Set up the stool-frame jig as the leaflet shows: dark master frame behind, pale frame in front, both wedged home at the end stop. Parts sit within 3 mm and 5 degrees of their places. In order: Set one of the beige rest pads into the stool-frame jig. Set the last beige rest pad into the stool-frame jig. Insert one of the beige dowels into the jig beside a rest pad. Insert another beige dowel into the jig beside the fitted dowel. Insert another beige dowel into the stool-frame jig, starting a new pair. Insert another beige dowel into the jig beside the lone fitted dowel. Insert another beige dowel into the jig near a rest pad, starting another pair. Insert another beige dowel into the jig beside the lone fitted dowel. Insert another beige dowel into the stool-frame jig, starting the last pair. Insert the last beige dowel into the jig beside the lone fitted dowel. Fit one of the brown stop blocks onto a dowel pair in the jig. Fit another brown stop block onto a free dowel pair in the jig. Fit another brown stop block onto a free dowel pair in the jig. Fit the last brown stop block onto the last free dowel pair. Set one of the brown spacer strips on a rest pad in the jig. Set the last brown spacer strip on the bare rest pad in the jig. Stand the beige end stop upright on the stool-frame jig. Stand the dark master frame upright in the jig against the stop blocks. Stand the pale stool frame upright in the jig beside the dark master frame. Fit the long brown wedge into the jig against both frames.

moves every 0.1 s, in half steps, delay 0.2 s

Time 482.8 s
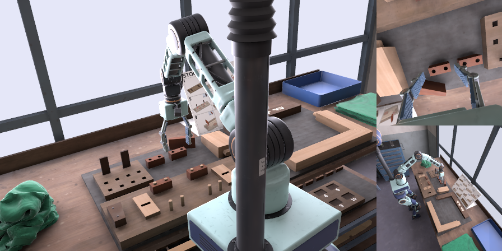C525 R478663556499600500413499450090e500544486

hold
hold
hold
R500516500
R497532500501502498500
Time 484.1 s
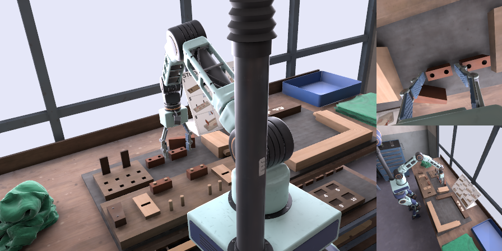C525 R478670556500600500413500451090e498549488

hold
hold
hold
hold
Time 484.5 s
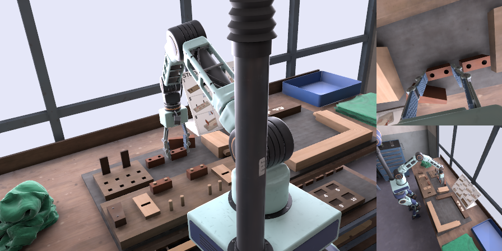C525 R477670556500600500413500451069e498549488

hold
R501478498
R505454491
R514438470
R525440445
R539450418
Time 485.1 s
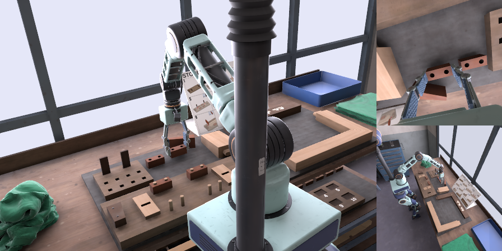C525 R478666555500600501413500451069e499545486

R547466399
R551474394
R551474394
R551474391497498500500
